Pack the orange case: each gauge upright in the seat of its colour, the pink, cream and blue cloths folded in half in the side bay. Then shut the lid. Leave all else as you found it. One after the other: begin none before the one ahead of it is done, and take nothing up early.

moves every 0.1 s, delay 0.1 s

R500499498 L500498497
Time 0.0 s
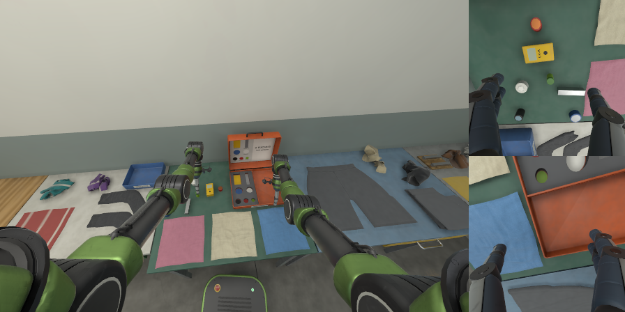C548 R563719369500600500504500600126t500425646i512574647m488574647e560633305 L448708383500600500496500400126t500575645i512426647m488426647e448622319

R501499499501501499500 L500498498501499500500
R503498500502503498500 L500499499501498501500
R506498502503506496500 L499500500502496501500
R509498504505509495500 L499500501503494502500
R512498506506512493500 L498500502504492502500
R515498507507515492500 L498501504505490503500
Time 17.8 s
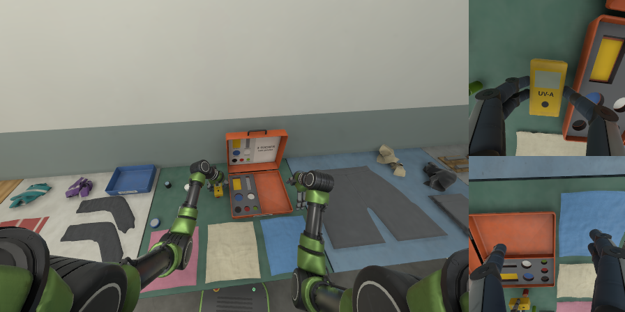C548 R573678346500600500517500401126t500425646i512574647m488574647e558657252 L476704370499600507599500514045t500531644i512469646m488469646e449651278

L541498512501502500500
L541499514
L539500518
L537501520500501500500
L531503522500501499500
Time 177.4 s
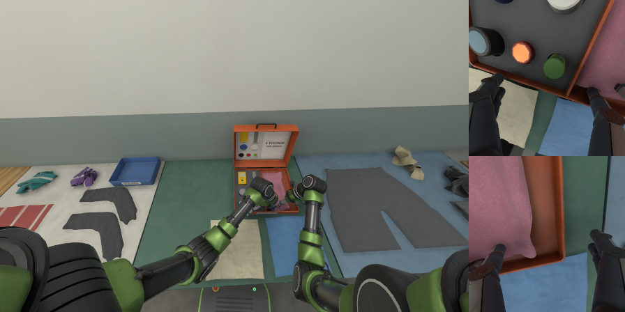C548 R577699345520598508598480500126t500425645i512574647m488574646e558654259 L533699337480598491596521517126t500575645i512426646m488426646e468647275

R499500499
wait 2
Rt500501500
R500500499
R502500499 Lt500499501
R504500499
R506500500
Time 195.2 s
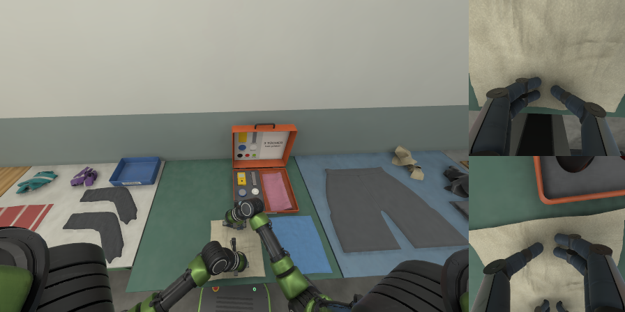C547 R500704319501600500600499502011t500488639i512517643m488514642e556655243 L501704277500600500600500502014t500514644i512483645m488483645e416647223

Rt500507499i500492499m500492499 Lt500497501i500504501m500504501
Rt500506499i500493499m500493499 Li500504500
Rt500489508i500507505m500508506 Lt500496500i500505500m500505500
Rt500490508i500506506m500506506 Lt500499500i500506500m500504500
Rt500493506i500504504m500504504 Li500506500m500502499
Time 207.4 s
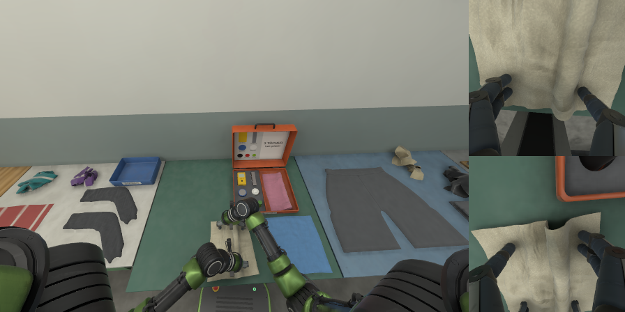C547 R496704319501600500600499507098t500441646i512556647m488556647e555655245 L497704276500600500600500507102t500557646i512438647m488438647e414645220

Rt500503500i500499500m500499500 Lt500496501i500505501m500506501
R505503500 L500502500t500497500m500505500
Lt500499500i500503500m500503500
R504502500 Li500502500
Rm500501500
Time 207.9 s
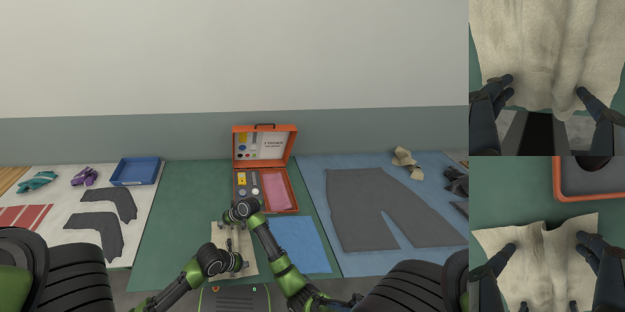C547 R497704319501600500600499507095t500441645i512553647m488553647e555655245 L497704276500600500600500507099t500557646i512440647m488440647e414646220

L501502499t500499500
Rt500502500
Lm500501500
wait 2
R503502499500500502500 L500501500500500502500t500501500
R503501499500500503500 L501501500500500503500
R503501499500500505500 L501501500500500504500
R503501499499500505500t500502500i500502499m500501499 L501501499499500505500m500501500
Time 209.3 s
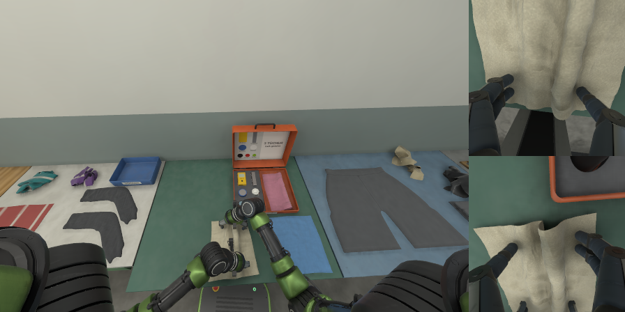C547 R499704319495600500600505507089t500445645i512550647m488551646e557655243 L498704276494600500600506507098t500556646i512441647m488440647e415647224

R507503500t500502500i500501500m500500501
R508503500t500502500i500501500 L505503500t500511498
R508503500t500502500m500499500 L505503500t500512498
R508503500t500503500i500502500 L506503500t500512497
R508503500i500501500m500501500 L506502500
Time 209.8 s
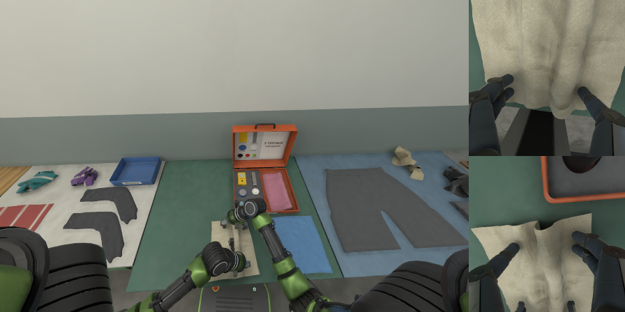C547 R500704319495600500600505506082t500447645i512546647m488547647e557655242 L499703276494600499600506507102t500559646i512441647m488440647e416647225

R508503500t500503500i500502500m500501500
R508502499t500503500i500502500m500501500 L504502500
R508503499t500494500i500513500m500513500 L504502500t500503499
R507503499t500489501i500522500m500519500 L504502500t500501500
R507503499t500489500i500525499m500522499 L504502500t500501500
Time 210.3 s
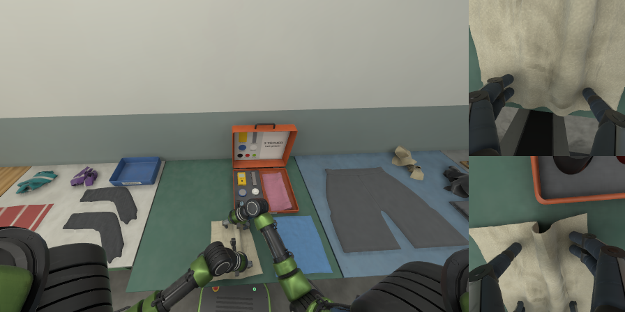C547 R502704319494600500600506507076t500450645i512543646m488544646e557655241 L500704276493600499600507507108t500566644i512441647m488440647e416648226

R508503499i500523498m500522498 L504503500t500501500
R509504499i500521497m500517498 L504503500t500500499
R509504500i500519496m500502500 L504502500t500500499
R508503500i500516496m500493501 L504502500t500501500
R508503500m500491501 L504502500t500501501
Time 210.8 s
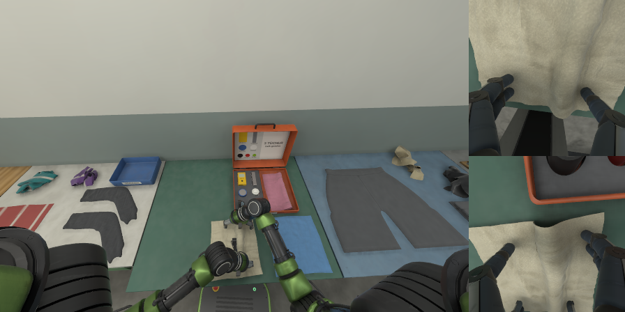C547 R504704319494600500600506507110t500439645i512564646m488568645e557655241 L501704276493600499600507507104t500562644i512441647m488440647e417648227

R507502499i500507498m500492501 L504502500
R506502499i500494501m500493501 L504503500
R506502499i500488502 L504503500
R506503499i500488502m500495501 L504503500
R506503499m500495502 L504503500t500506499
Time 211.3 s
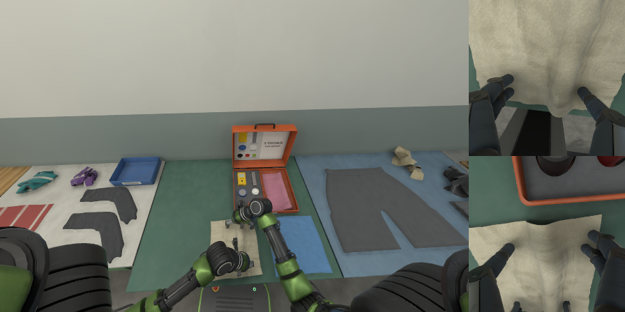C547 R506704319495600500600505507107t500439645i512565645m488561646e557655240 L502703276494600499600506507100t500558646i512441647m488440647e417649227

R506503499i500495501 L504503500t500507499
R507503499i500496501 L504502500t500508498
R507503499i500497501m500499501 L504502500t500509498
R507503499i500499501m500501501 L505502500t500509498
R507503499m500504501 Lt500508498
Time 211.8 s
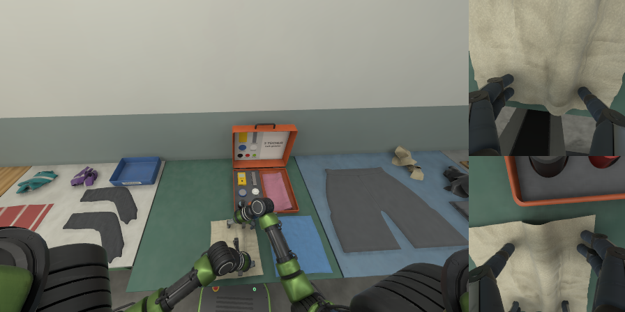C547 R508704320495600500600505507100t500439645i512559647m488554647e558655240 L503704277493600499600507507103t500561646i512441647m488440647e418649229

R507503499i500501500m500506500 L504502500
R507503499m500509500 L504502500t500505499
R507503499m500512499 L504502500
R508503499m500514499 L505502500t500503500
R508503500m500517498 Lt500502500
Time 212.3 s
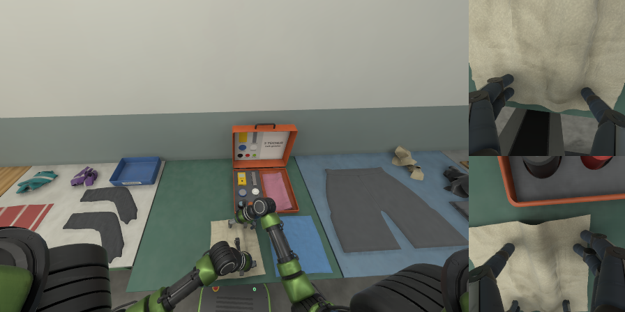C547 R510703320495600500600505507099t500439645i512560647m488550648e558655239 L504704277493600499600507507106t500564645i512441647m488440647e419649229

R508503500m500518497 L505503500
R508503500m500519497 L505503500
R508503499m500517496 L505502500t500504499
R508503499m500514497 L505502500
R507502499m500509497
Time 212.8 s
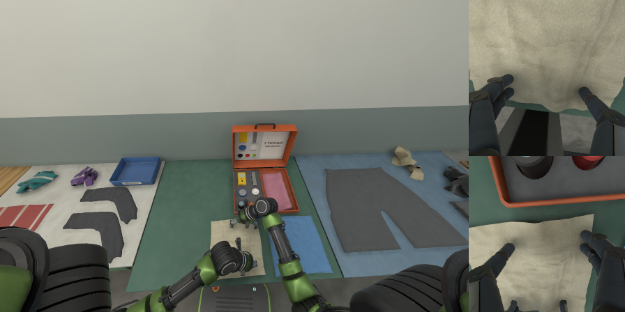C547 R512703320494600500600506506105t500439645i512559647m488563647e558655239 L505703277493600499600507507103t500560646i512441647m488440647e419650230

Ri500503500m500496501 Lt500505499
Ri500505500m500490502
Ri500507499m500490502
Ri500508499
Ri500509499 Lt500505499
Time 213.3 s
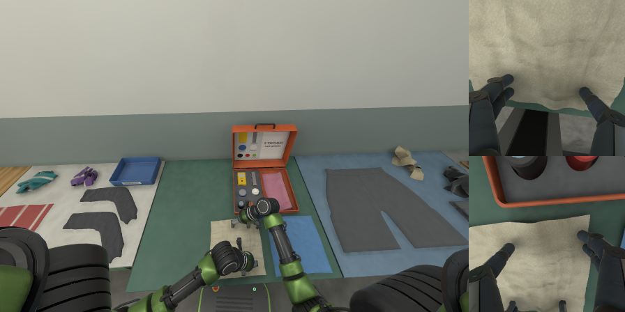C547 R513703320494600500600506507102t500439645i512555647m488562646e558655238 L506703277493600499600507507103t500561645i512441647m488440647e420650230

Ri500510499
R503502499t500506500i500499499m500494500 Lt500497500i500504500m500505500
R503498499t500512500i500490499m500487500 L502499500t500489500i500511500m500512500
R502495499t500512500m500487500 L501497500t500488500i500511500m500512500
R498492499500500500500t500512500i500488500m500487500 L500494500t500487500i500511500m500512500
R494492499500500499500t500512500i500489500m500487500 L499493499t500488500i500511500m500512500
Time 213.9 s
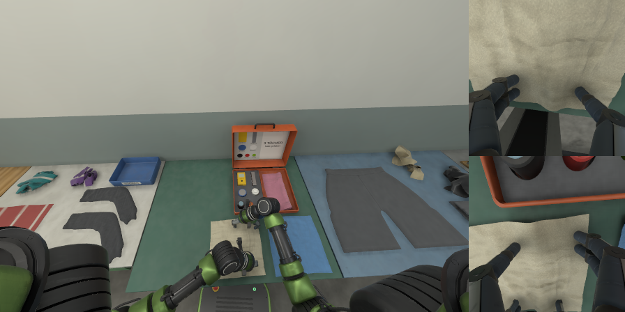C547 R513703319494600500600506507081t500450645i512548646m488550646e557655238 L506703277492600499599508507084t500552645i512450647m488451647e419650230

R490494499500500497500t500504500i500496500m500497500 L499494499501500499500t500499500i500501500m500501500
R488497498500500497500t500512499i500490500m500491500 L499496499501500498500t500492500i500506500m500506500
R487498498500500496500t500502500i500499500m500498500 L498497499501500497500t500496500
R486499498t500511499i500491500m500491500 L498498500500500496500t500495500
R486499498t500498500i500500501m500499500 L497499499500500496500t500496500m500503500
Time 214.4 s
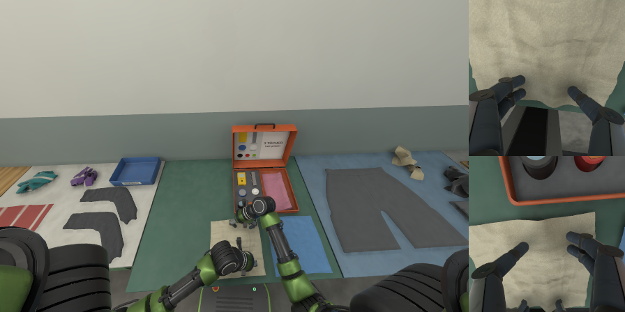C547 R509701319498600500600502507059t500462645i512538646m488539646e557655239 L506701277494600500600506507064t500541645i512459647m488460647e419650230

R487499498500500499500 L497499499500499496500t500487498i500509499m500509499
R487500498i500503500 L497499499t500499500i500501500m500501500
R487500498 L496500500i500501500
R487501498 L496501500500500499500i500498500
R487501498 L496503500i500499500
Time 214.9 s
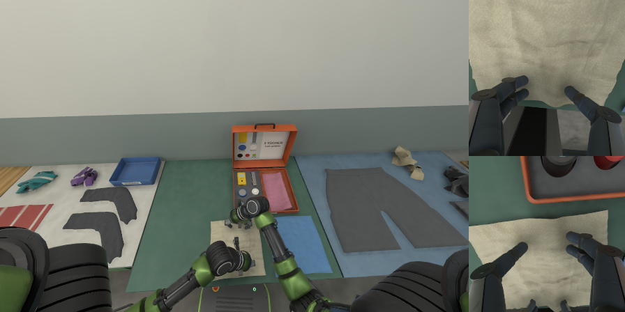C547 R504701318499600500600501507060t500461645i512538647m488538646e557655242 L504701277498600500600502508058t500538645i512463647m488463647e417648227

R488503498 L496505499
R490504499 L497506499
R493506499 L498507499
R497507499 L499506499
R499506499 L500505499
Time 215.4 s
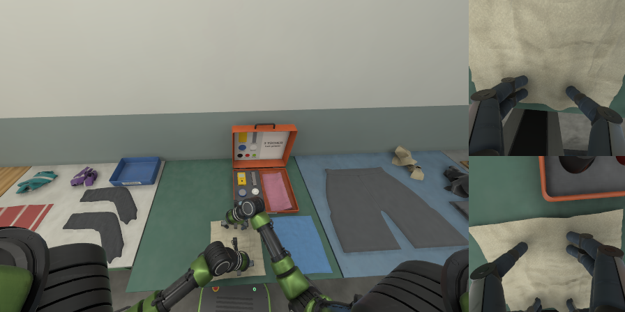C547 R500703318499600499600501507060t500461645i512538647m488538646e556655243 L503703277499600500600501507059t500539645i512462647m488462647e416648226

R500505499 L500504500
hold
hold
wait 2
R500502499500500499500i500499500 L500502499
R499503499500500498500 L500503499
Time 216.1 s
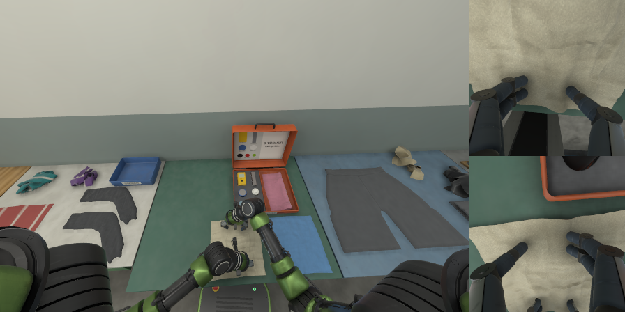C547 R500704318499600500600501507060t500461645i512538647m488538646e556655243 L503704277499600500600501507059t500539645i512462647m488462647e416648225

R498504499500500497500 L499504499
hold
R499503499 L499503500
R500502500t500499501 L499503500500500500500
Ri500498500
Rt500498501
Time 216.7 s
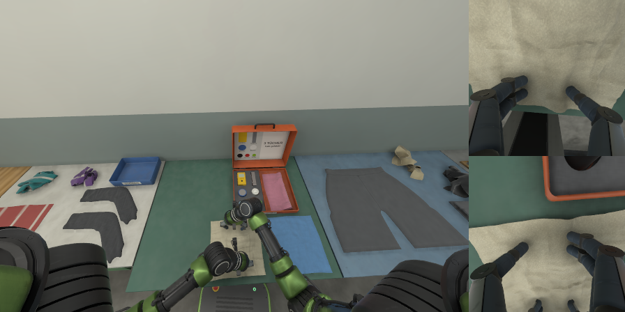C547 R499704318501600500600499507059t500462645i512538647m488538646e556655244 L503704277499600500600501507059t500539645i512462646m488462646e416648225

Ri500498500 Li500499500m500499500
Rt500497501i500499500
hold
Lt500501501
Rt500499501i500499500m500499500 Lt500500501i500500501m500500501
Rt500509500i500491500m500491500 Lt500491500i500509500m500509500
R500503499t500512500i500488500m500488500 Lt500488500i500512500m500512500
Rt500512500i500488500m500488500 Lt500495500i500512500m500512500
R502503500500500499500t500504499i500499500m500499500 L500503499i500501500m500501500
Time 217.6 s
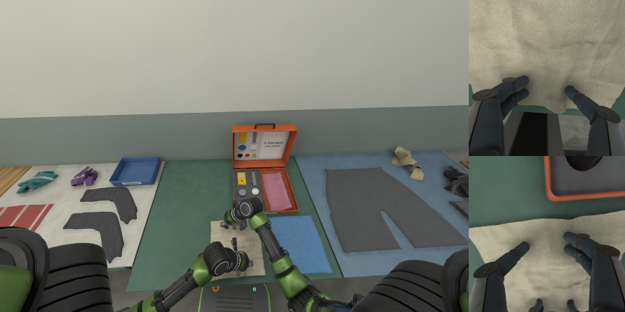C547 R499704319501600500600499507046t500467646i512530647m488530646e556655244 L503704277500600500600500507049t500534646i512468647m488468647e416648225

Rt500508498i500496499m500497499 Lt500493498i500503499m500503499
Rt500511497i500494498m500495499 L500503499t500489498i500506499m500505499
R502503499t500511498 Lt500489498i500507499m500506499
hold
Rt500505500i500495500m500495500 Lt500495499i500508499m500507499
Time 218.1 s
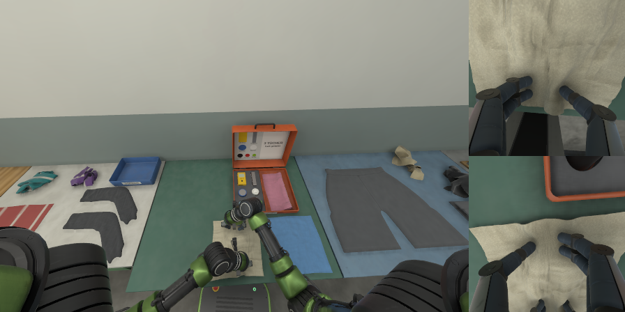C547 R499705318502600500600498507030t500477644i512523645m488525646e556655244 L503704277499600500600501507037t500525644i512470646m488471646e416648225

R500503499t500504500m500494500 L501503499t500496499i500508499
Ri500497500 Li500508499m500506499
R501503499t500503499i500497500m500493499 Lt500497500i500509499m500505499
Rt500501500i500499500m500494499
Rt500499501i500500501m500495500 Lt500498500i500510499m500503500
